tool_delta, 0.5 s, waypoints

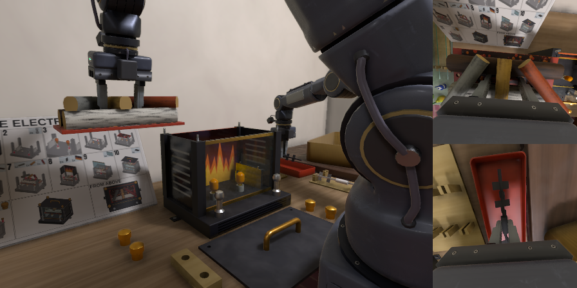R 289 245 1085, 0 100 0, 84 0 55, 12. L -202 32 538, -13 98 16, 78 0 62, 59. Base. Camera 311, 0 18 98, 100 1 0

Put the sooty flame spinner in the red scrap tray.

R499498525500500499488 L500500498500500500490 B500500500
